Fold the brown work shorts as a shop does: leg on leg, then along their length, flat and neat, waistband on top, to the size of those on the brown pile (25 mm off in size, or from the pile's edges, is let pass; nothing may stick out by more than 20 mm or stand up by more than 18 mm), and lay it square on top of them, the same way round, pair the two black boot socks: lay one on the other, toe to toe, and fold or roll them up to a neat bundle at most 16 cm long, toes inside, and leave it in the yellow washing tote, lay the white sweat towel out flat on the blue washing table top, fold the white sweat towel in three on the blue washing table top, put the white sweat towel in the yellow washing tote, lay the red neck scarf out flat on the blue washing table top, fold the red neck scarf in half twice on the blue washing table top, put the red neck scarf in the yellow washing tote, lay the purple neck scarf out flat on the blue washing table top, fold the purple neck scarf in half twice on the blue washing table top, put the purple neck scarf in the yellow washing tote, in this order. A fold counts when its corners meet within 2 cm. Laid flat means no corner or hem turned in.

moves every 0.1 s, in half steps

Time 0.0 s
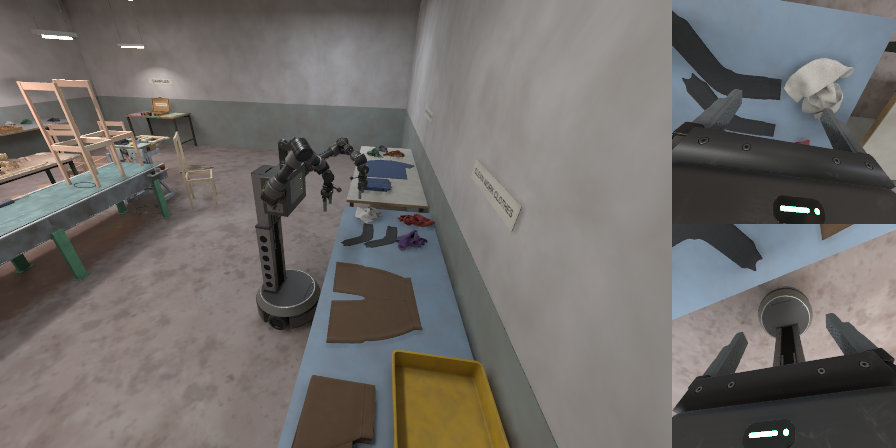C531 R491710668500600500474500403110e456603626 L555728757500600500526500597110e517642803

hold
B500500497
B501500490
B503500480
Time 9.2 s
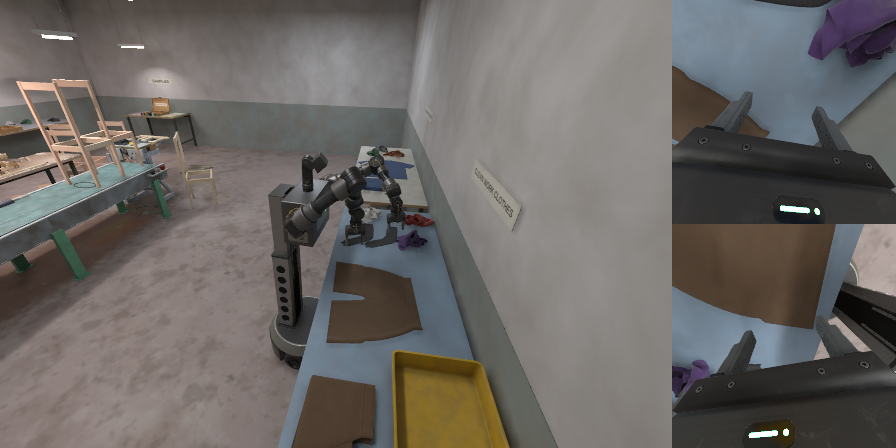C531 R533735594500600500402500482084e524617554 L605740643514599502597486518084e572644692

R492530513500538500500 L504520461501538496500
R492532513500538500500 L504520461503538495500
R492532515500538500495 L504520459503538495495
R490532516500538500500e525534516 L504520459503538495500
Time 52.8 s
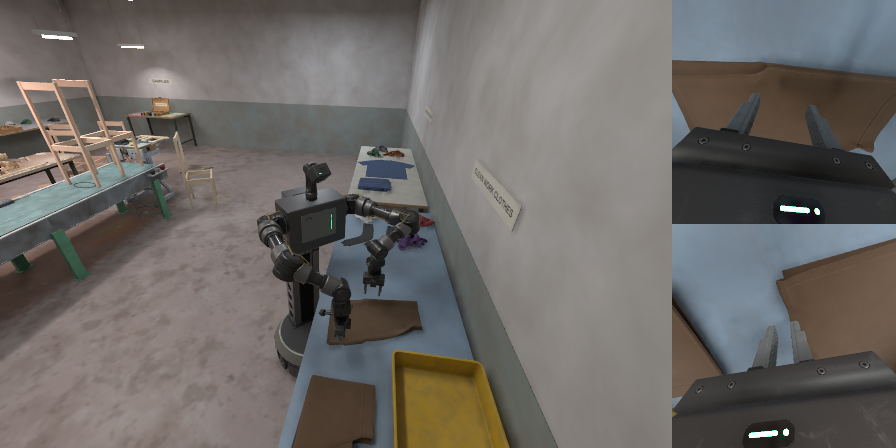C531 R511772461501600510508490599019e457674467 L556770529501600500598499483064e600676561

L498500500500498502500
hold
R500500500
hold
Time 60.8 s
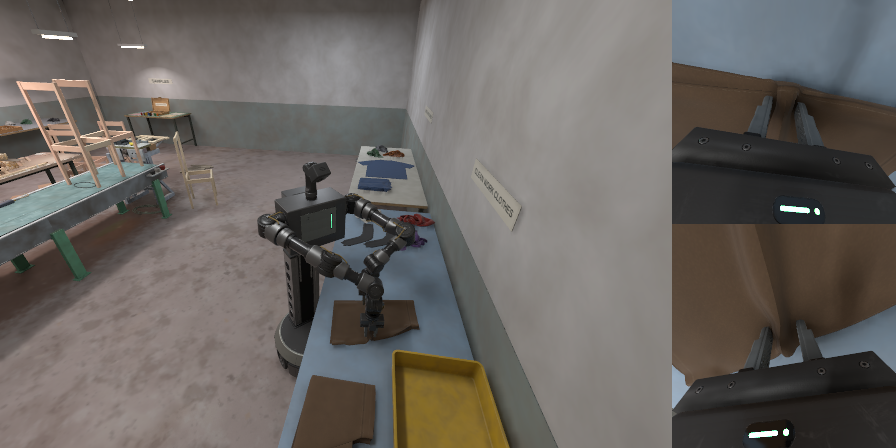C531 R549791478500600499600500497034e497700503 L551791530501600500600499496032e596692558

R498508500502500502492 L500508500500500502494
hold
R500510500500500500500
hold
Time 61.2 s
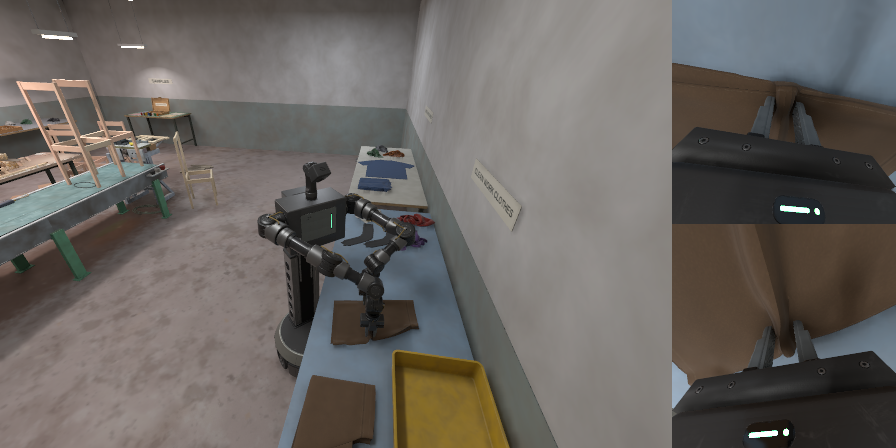C531 R549791479500600500600500497027e498701504 L551791530500600500600500496027e596692558

R498510500500500500492 L500508500500500500493
hold
hold
R500508500
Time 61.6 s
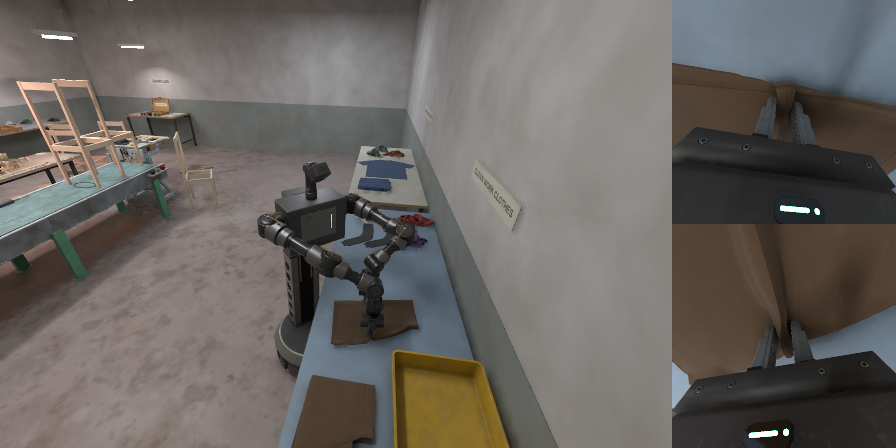C531 R549791479500600499600500496021e497700504 L551791530501600499600499496022e596692558

R500508498502500500493 L498508502502500502492
hold
R498510500 L500508500
hold
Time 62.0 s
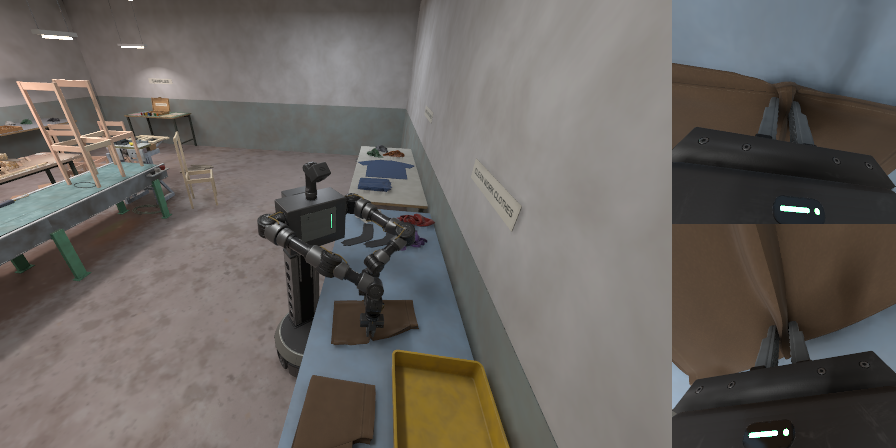C531 R549791479500600500600500497015e497700504 L551791530500600500600500496016e596692558

R498508500500500502492 L500508500500500500492
R500508498500500502493
R500510500500500500500 L500508502
hold
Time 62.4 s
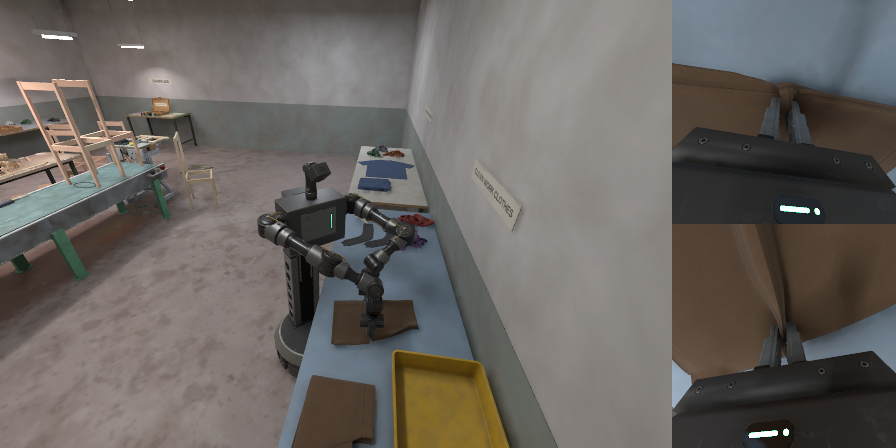C531 R549791479500600500600500496009e498701504 L551791530501600500600499497013e596692558

R500508500500500500495 L500508500500500502494
R500508500500500500495
R500510500500500500495
hold
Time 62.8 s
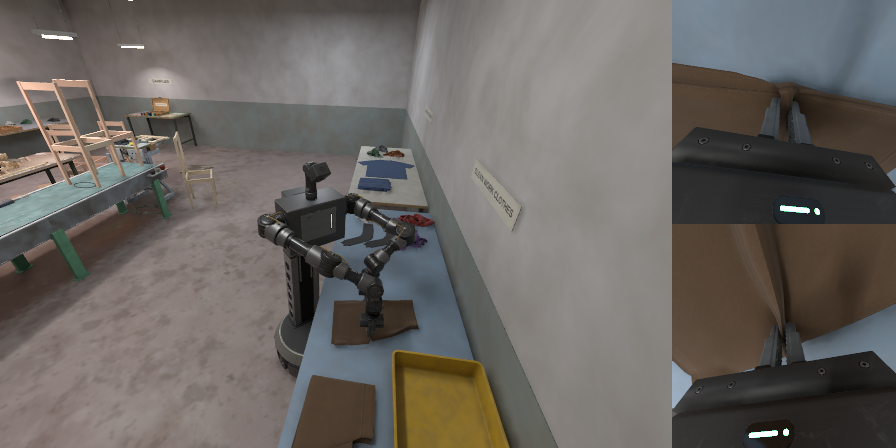C531 R549791479500600499600500496008e497700503 L551791530501600499600499497013e596692558

hold
hold
R500508500
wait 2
R500506500 L500506502
R502502500 L500502502
R502496498e497490492 L500496500
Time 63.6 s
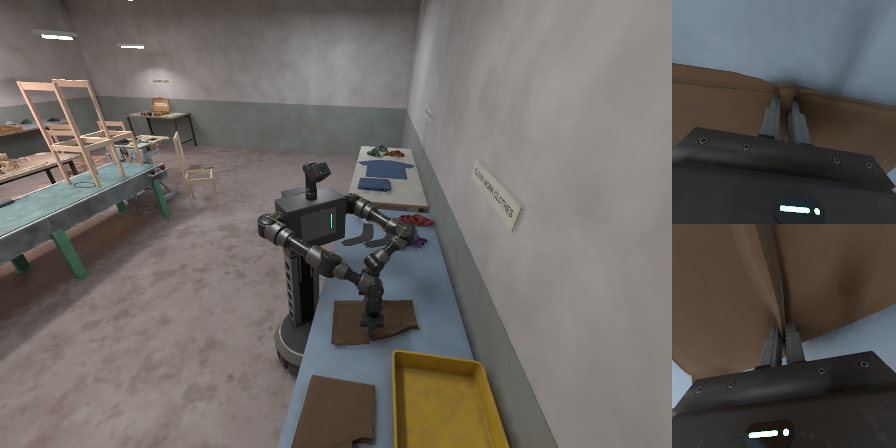C531 R549791479500600500600500496008e497700503 L551791530501600499600499497012e596692558

R500486500e493484483 L500490500
R500476498e493476481 L498480502
R500470498e495474483 L498472500502500502500
R498462500 L498462500502502502495
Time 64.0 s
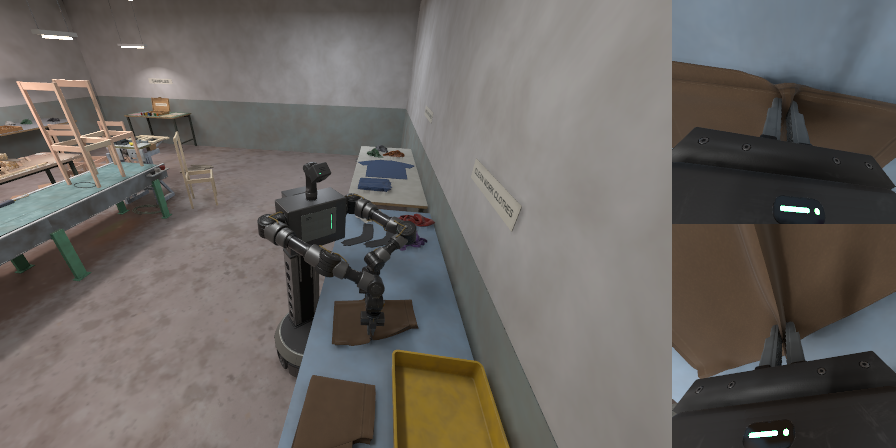C531 R549787478500600500600500496008e496696500 L551787530500600500600500497009e597689558

R498456500502500500500 L500456502
R498450500 L500450502500500500500
R498448500 L498450500
R498446500 L498448500
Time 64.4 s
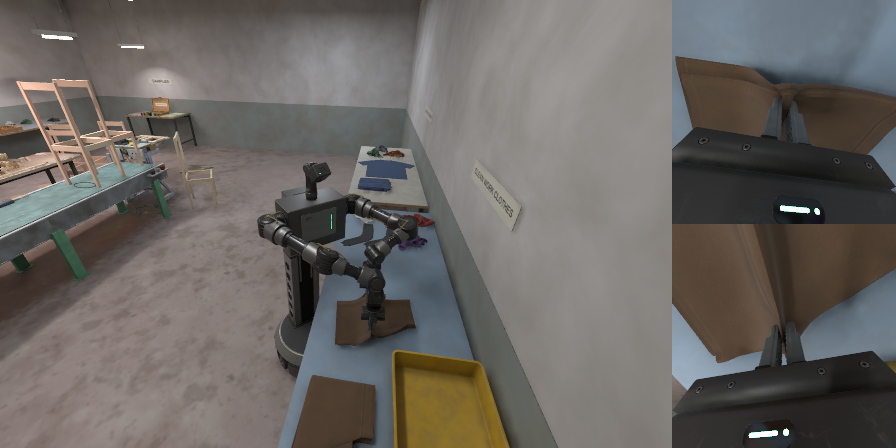C531 R549777478500600500600500496008e493688495 L551777531500600500600500496008e598682559

R498446500 L498448502
R498448500e498454490 L500446500e499454506
R498448502e497452492 L498448502e494442503
R496448503e495452495 L496448503e490434502
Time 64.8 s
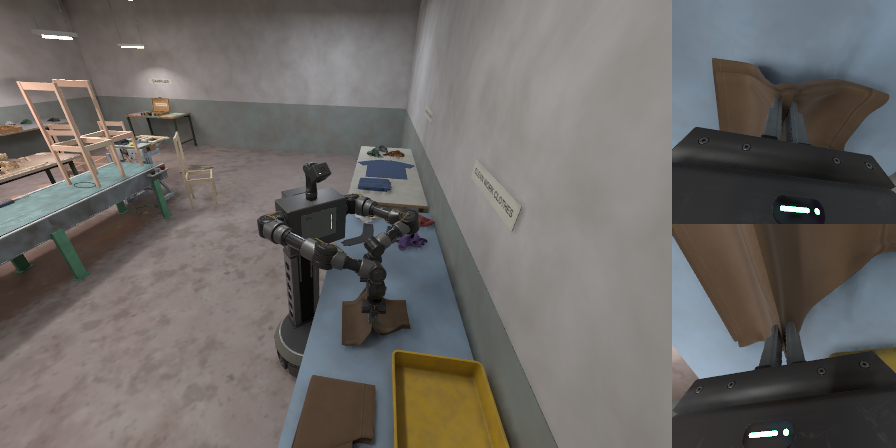C531 R549766479500600500600500497008e492679493 L551766531500600500600501496008e598672559

R496448501e493452497 L496448503e495442505
R496448501 L498446500e497452509
R496446501 L498446500e500458510
R496446503e494454503 L498446500e498460511
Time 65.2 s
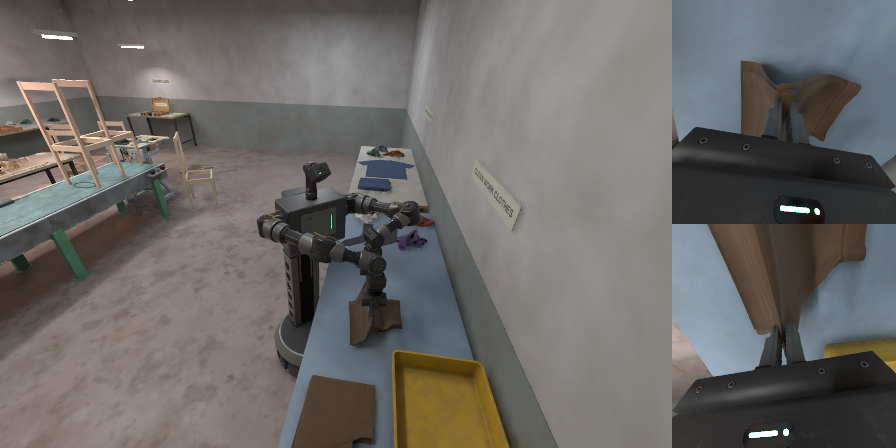C531 R548755479500600501600500496008e490670492 L550755531500600500600500496008e597661561

R496448501e497452507 L496448503e498460512
R496446501e495452509 L496448503e496458511
R496446503e495452507 L496446503e492446513
R496446503 L496446503e488438516
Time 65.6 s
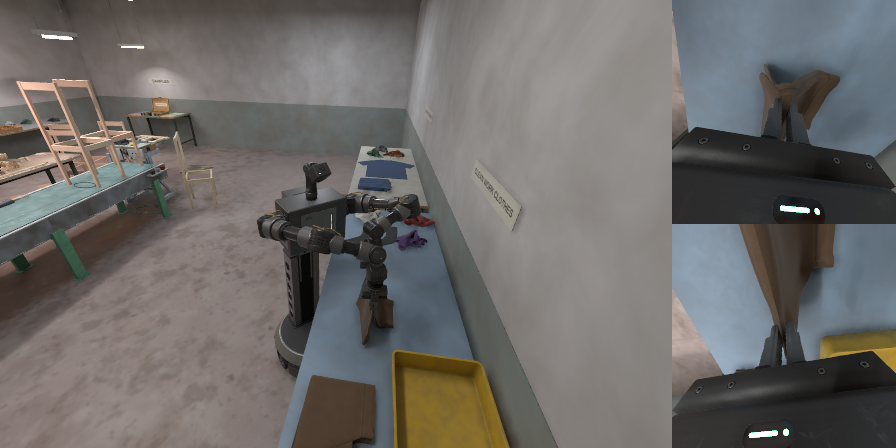C531 R548744479500600501600500496008e489660493 L550744531500600500600500496008e596652564

R494448503 L496448503e486444516
R494446501 L494446501e491454518
R494448501e496460513 L494448501e492462515
R496448501e497456517 L496448503e495464517
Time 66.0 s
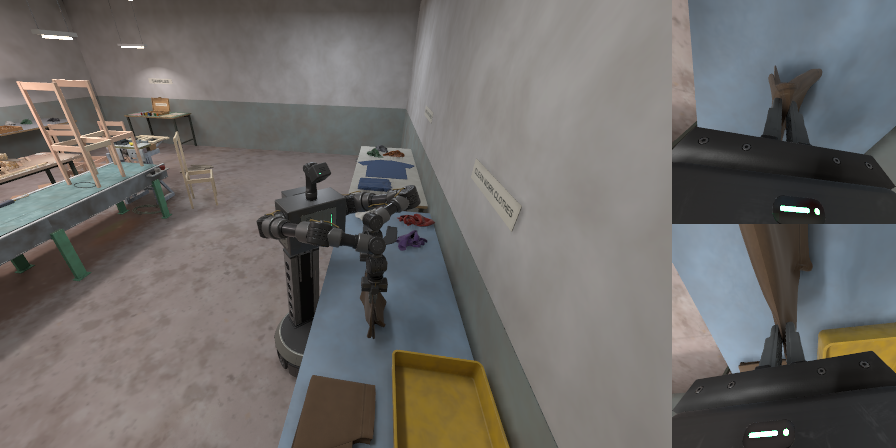C531 R547733479500600501600500496008e487652494 L549733531500600500600500496008e594642567

R496452503e497462517 L496452503e496468515
R496458503 L496458503e494472515
R496464501 L496464501e494476513
R496472501 L496472501e496480511
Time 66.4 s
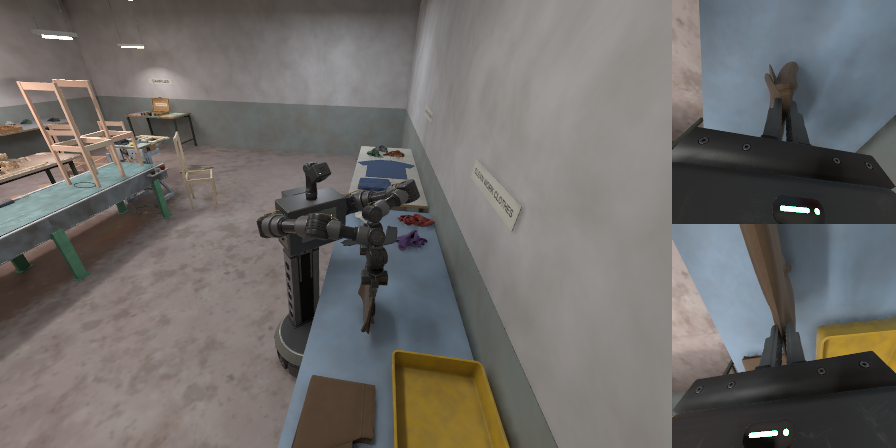C531 R546724480500600501600500496008e486645496 L548724532500600500600500496008e593636570

R496478501 L498478500
R498486500 L498486500
R500490500 L498490502
hold
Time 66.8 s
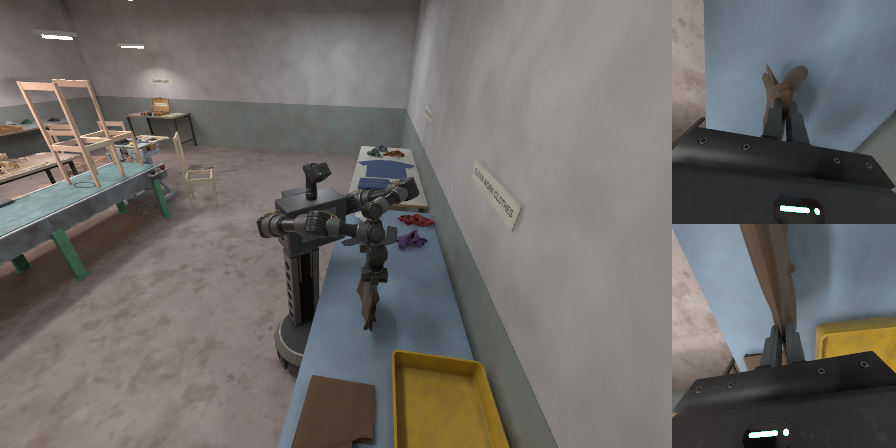C531 R546721480500600501600500496008e485643497 L548721532500600501600501496008e592634571

L500498500
hold
hold
hold
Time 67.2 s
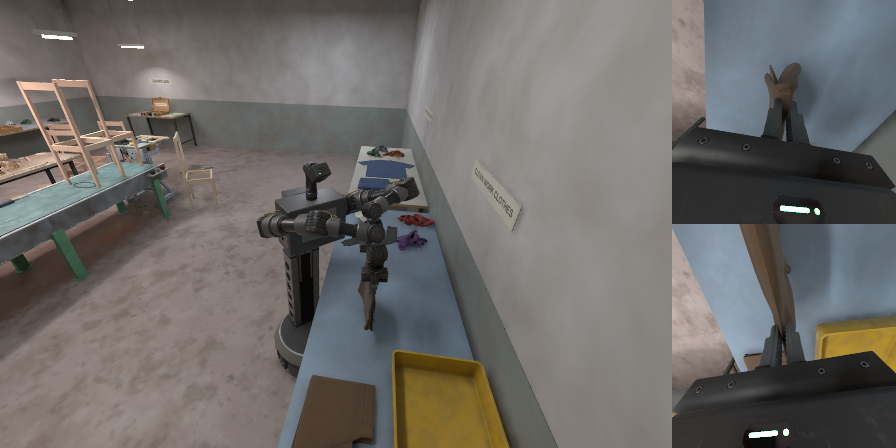C531 R546721480500600501600500496008e485643497 L548721532500600501600501496008e592634571

hold
hold
hold
hold
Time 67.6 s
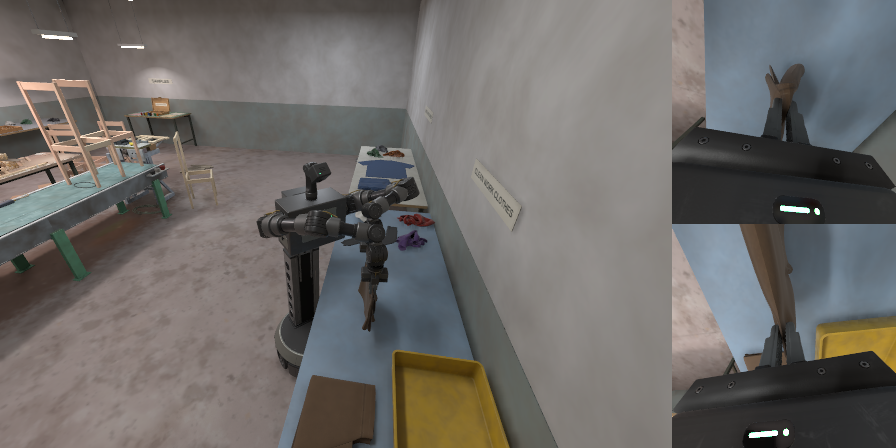C531 R546721480500600501600500496008e485643497 L548721532500600501600500496008e592634571

hold
hold
hold
hold
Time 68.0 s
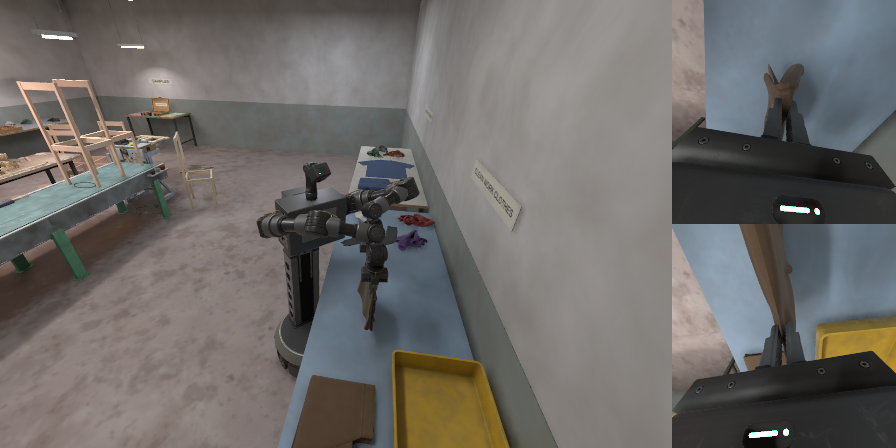C531 R546721480500600501600500496008e485643497 L548721532500600501600500496008e592634571

hold
hold
hold
hold
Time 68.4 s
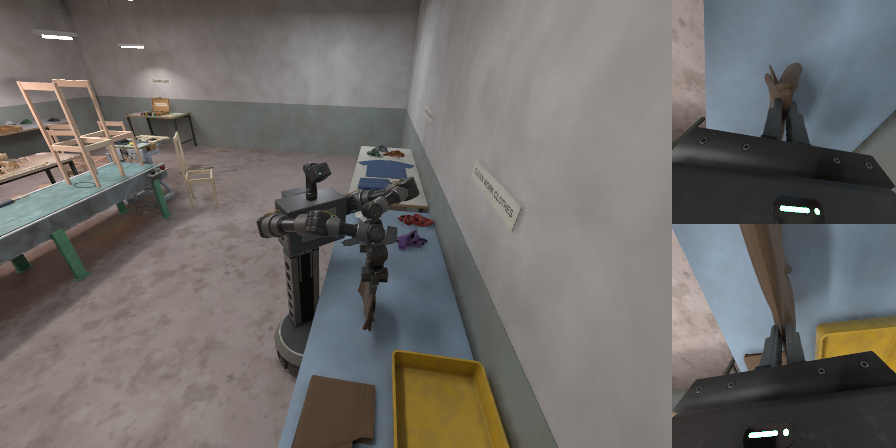C531 R546721480500600501600500496008e485643497 L548721532500600501600500496008e592634571

hold
hold
hold
hold
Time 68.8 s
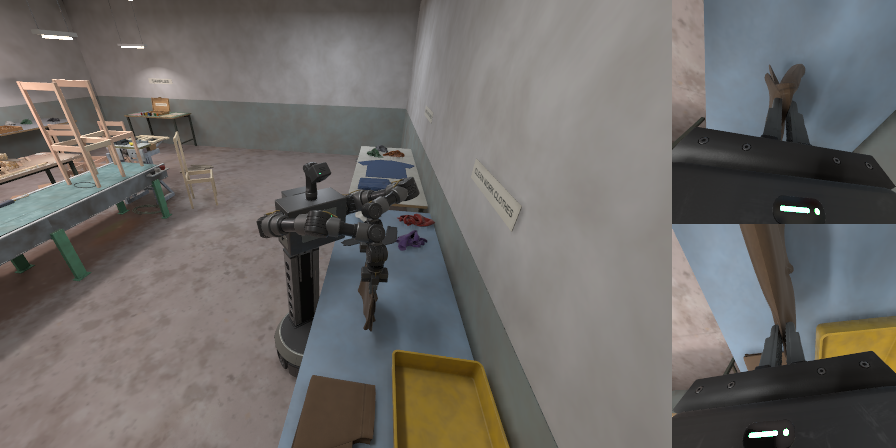C531 R546721480500600501600500496008e485643497 L548721532500600501600500496008e592634571

hold
hold
hold
hold
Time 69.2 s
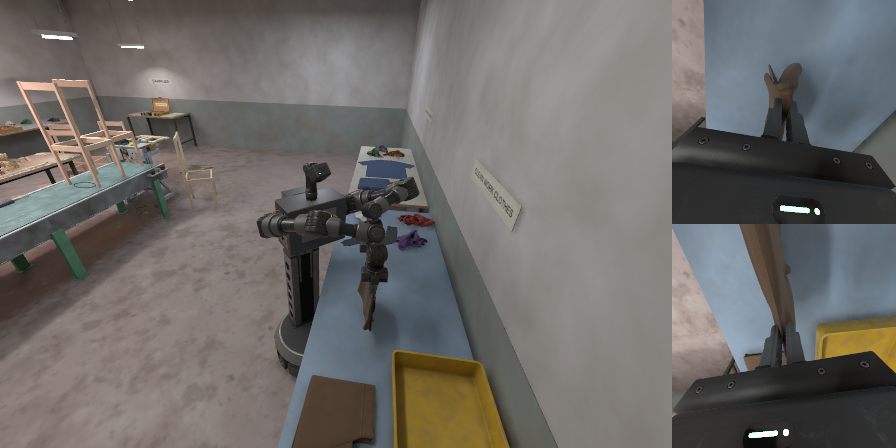C531 R546721480500600501600500496008e485643497 L548721532500600501600500496008e592634571

hold
hold
hold
hold
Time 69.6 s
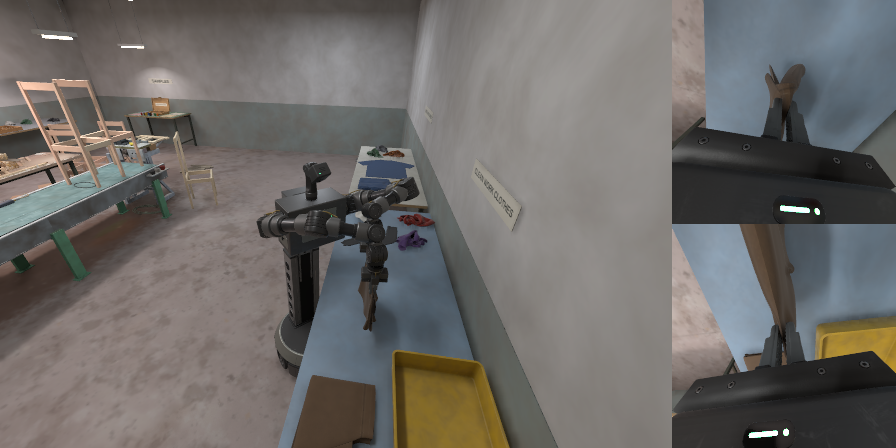C531 R546721480500600501600500496008e485643497 L548721532500600501600500496008e592634571

hold
hold
hold
hold
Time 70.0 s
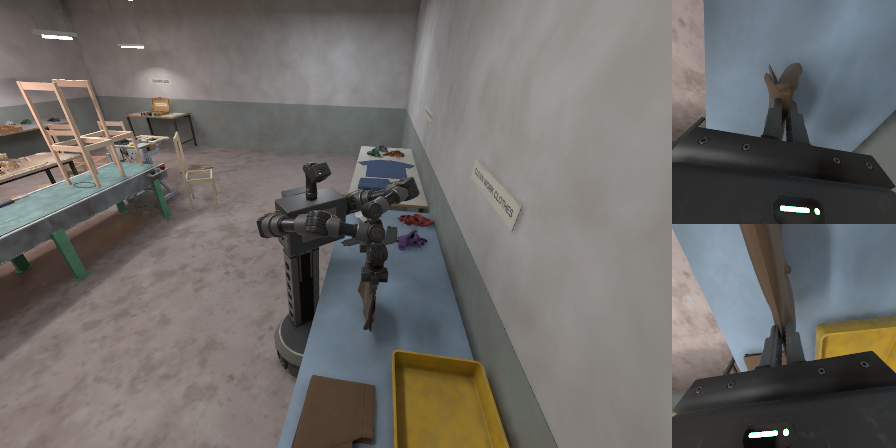C531 R546721480500600501600500496008e485643497 L548721532500600501600500496008e592634571

hold
hold
hold
hold
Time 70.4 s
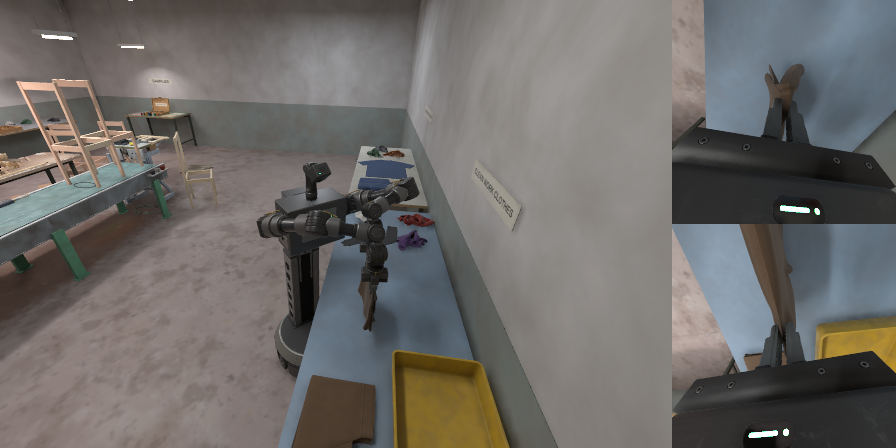C531 R546721480500600501600500496008e485643497 L548721532500600501600500496008e592634571

hold
hold
hold
hold
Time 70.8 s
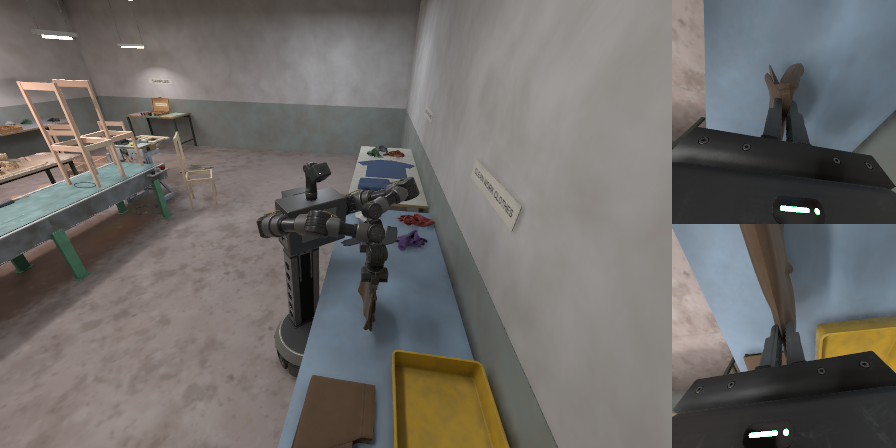C531 R546721480500600501600500496008e485643497 L548721532500600501600500496008e592634571

hold
hold
hold
hold
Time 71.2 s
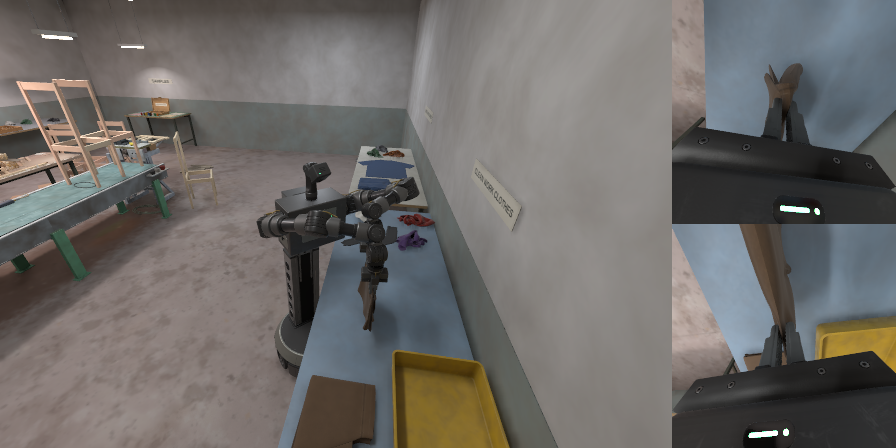C531 R546721480500600501600500496008e485643497 L548721532500600501600500496008e592634571

hold
hold
hold
hold
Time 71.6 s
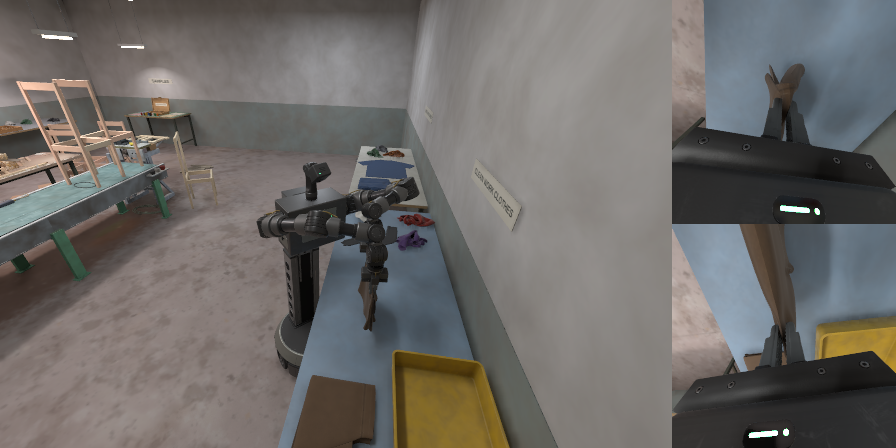C531 R546721480500600501600500496008e485643497 L548721532500600501600500496008e592634571

hold
hold
hold
hold
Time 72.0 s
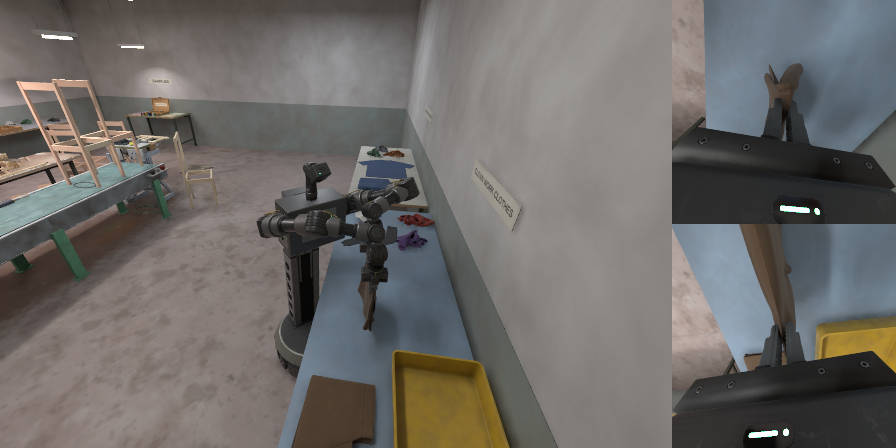C531 R546721480500600501600500496008e485643497 L548721532500600501600500496008e592634571

hold
hold
R496498501500502500500 L500498500500502500500
R494498499500504500500 L502498500500504500500
R491498495500506500500 L503498495500506500500
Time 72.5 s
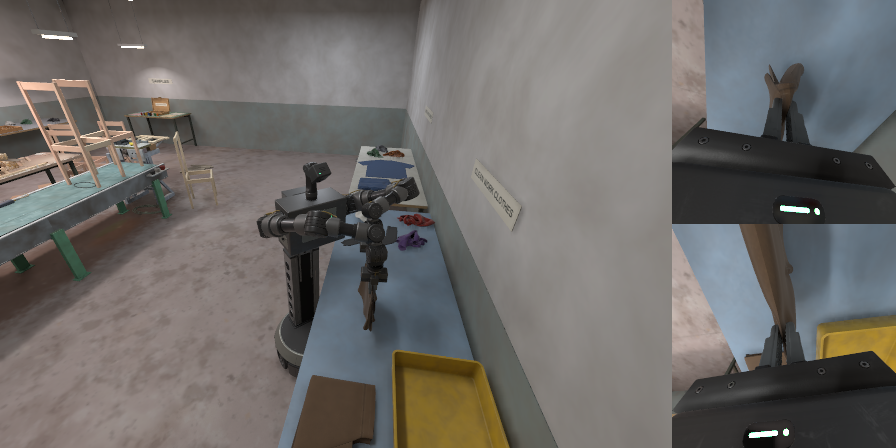C531 R546721480500600501600500495008e485643497 L548721532499600501600501495008e592634571

R489498494500510500500 L505498493500510498500
R482498491500514498500e479488483 L508500489500514498500
R478498489500516498500e470484478 L510498486499516496500
R474498488499520496500e465488471 L512498484499520496500
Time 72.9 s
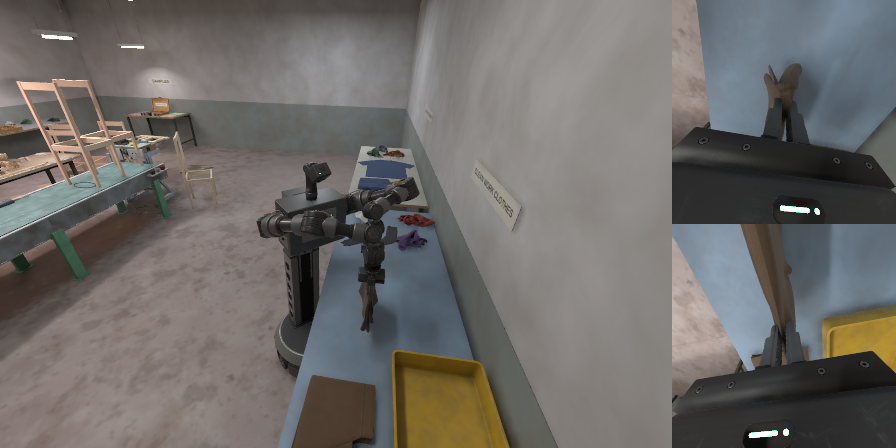C531 R543721478501600500599499486008e481641493 L550721530501600501599499486008e592634571

R472498488499522496500 L511498482499522496500
R470498491499524496500 L511498480499524496500e485486496
R470496491498524498500e464488475 L511496480497524496500e478476500
R470494493498524498500e465482483 L511494478497524496500e482476501
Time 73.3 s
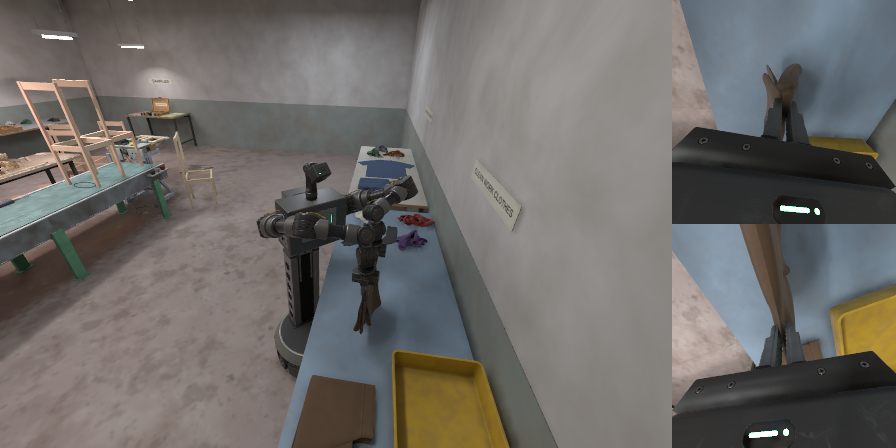C531 R537721476504600499595496470008e473640487 L552721525503600500595497470008e589631570

R468492493500524498500e465484481 L511492478497524496500
R471492495499524496500e462488480 L511492478497524496500
R471494495499524496500e464494479 L511494478497524496500
R471494495498524498500 L510494476499524496500
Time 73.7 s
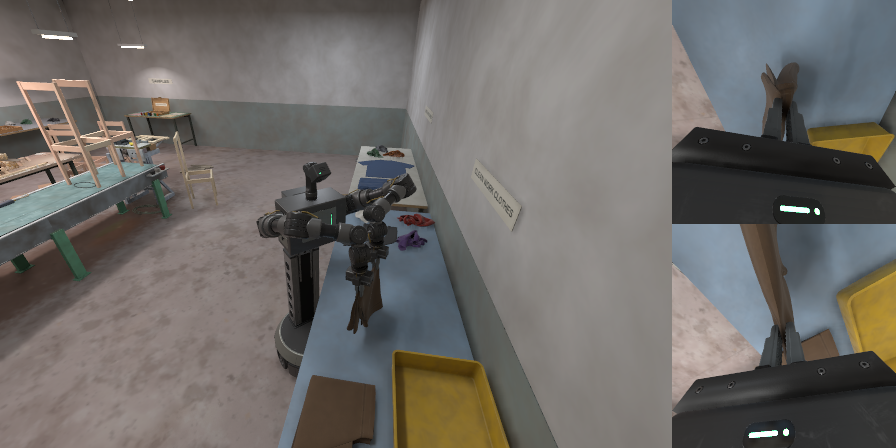C531 R531719474506600497589493454008e465637483 L555720521505600497589494454008e587629569

R471494497498524498500 L510494474499524496500
R471494498498524498500 L508494474497524496500
R473494498497524496500e470488489 L508494474495524497500
R473492498497524496500e471480497 L508494474497524496500
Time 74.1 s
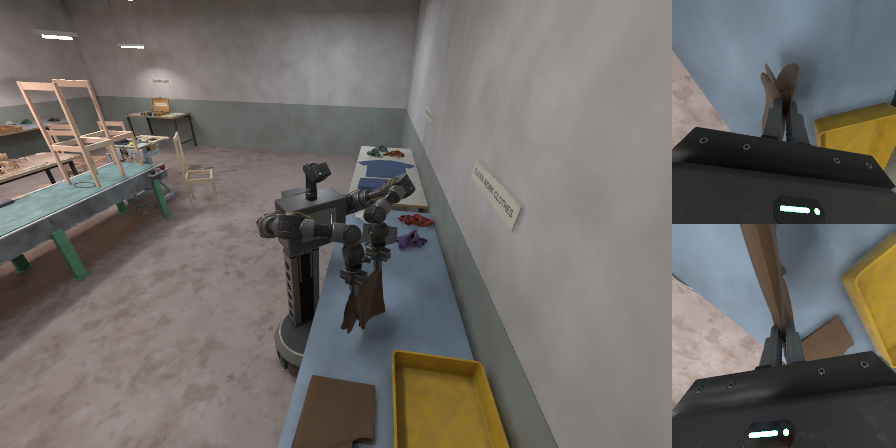C531 R525719474507600495579491440007e459636480 L557719515507600495579491440008e585629567

R474492500498524498500e473482496 L508492472498524498500
R474494500498524498500e477492494 L506494473498524498500
R476494500498524498500e478496491 L505494471495524497500
R478494501498522498500e481496493 L504496473497522496500
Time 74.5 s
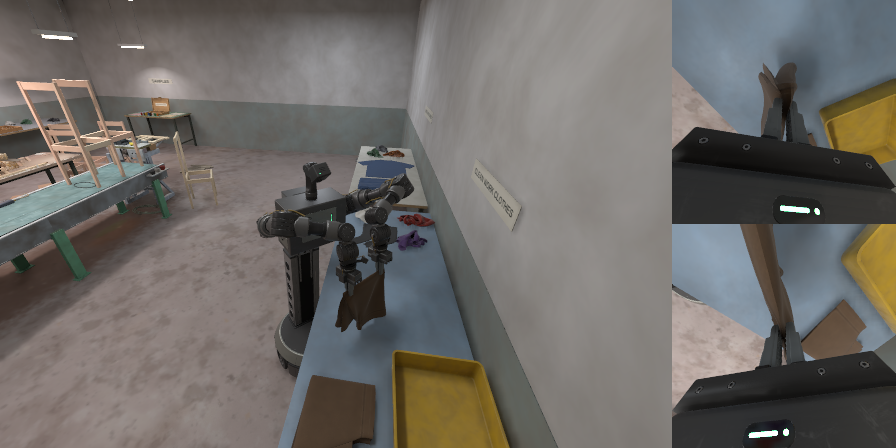C531 R520717474508599491568488427007e454634479 L558718509507599492567489427008e583628566

R482494501498520498500e483494497 L504494475498518498500e496506490
R484496503498516498500 L503494481498516498500
R488496502500512500500 L504496485498512498500
R492496501500508500500 L502496489498508498500
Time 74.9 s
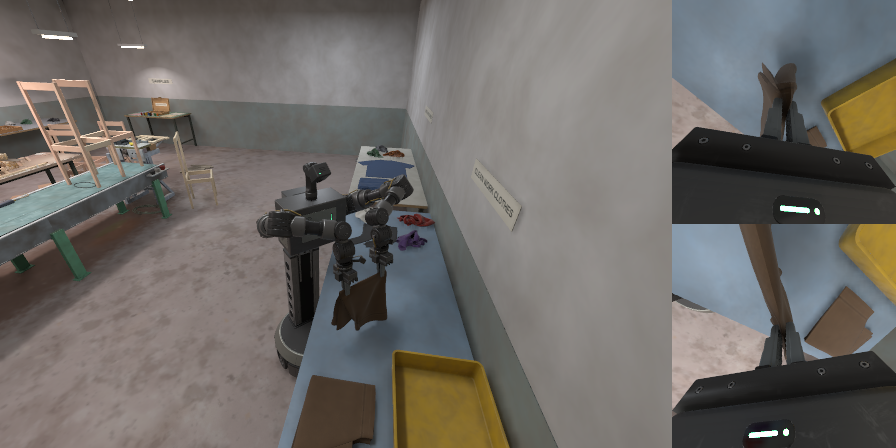C531 R517717474508599489559487420007e451633478 L559717505507599490558487420008e582629564

R494498501500506500500 L499498494500504500500
L500498498500502500500
hold
hold
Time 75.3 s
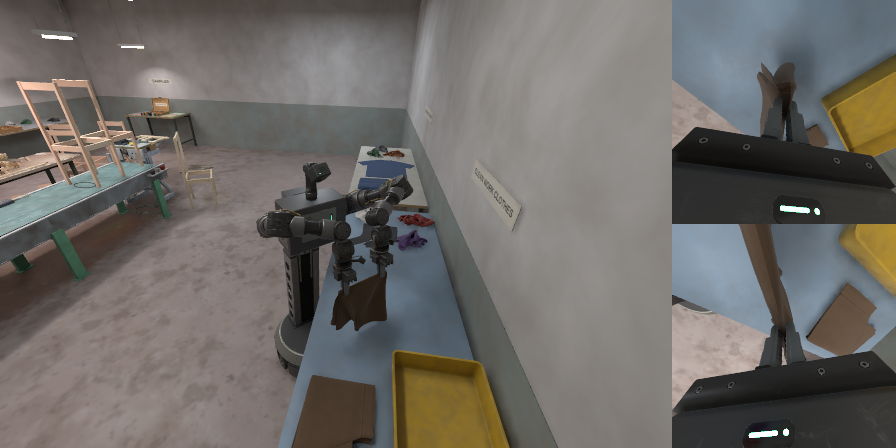C531 R516716474508599489557487419007e451633478 L559717504507599489557487419008e581629564

hold
B500500499
B495500493
B486500481
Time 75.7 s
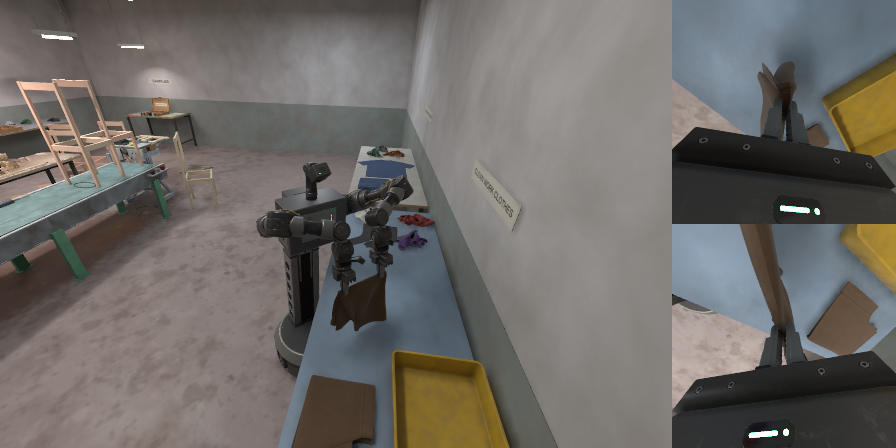C531 R514717474507599490556487418007e449633479 L557717503507599489556487418008e581629564

L494496503 B475501466
R489494506 L491494506500502498500 B466501453
L488494504 B458502442
B453503434
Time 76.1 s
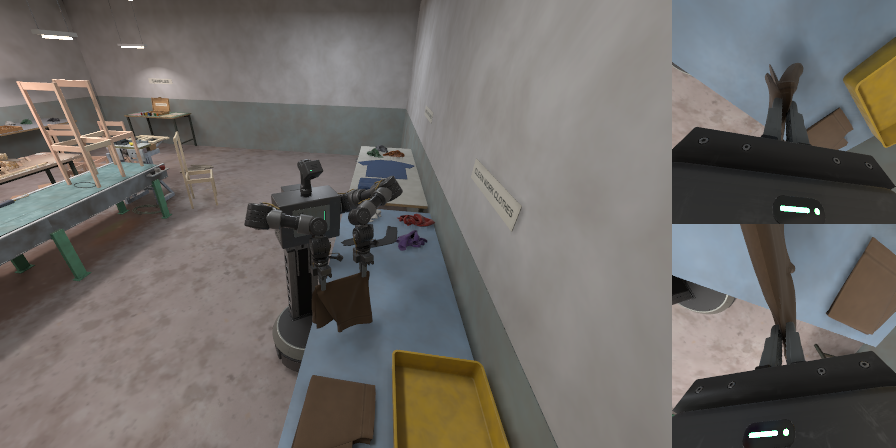C531 R486716482506599488543487411007e427633493 L533717504506599488543487410008e568629561

R498498500 B448504427
L500498502 B445504426
B445504428
B447503430
